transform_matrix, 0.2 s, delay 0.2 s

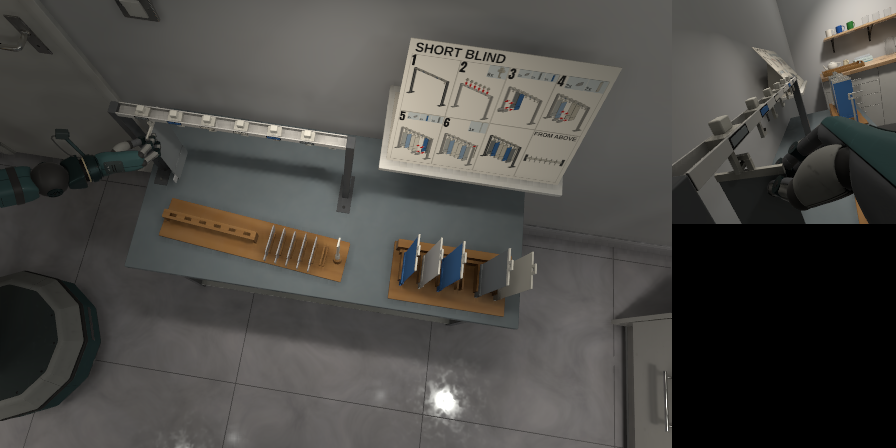R 908 220 285, 55 68 -48, 81 -58 10, 0, tips 15 43 124, 21 52 125, 5 53 125. Base. Camera 1191 -389 1316, 9 26 -96, 96 -28 1
matrix: 0.214 0.810 0.546 0.908 0.445 -0.578 0.684 0.220 0.870 0.097 -0.484 0.285; gripper: 0.000; thumb: 0.015 0.043 0.124; index: 0.021 0.052 0.125; middle: 0.005 0.053 0.125
base: 0.000 0.000 0.000

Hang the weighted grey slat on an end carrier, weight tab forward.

matrix: 0.214 0.810 0.546 0.907 0.445 -0.578 0.684 0.221 0.870 0.096 -0.484 0.279; thumb: 0.021 0.082 0.100; index: 0.018 0.023 0.107; middle: 0.005 0.037 0.115
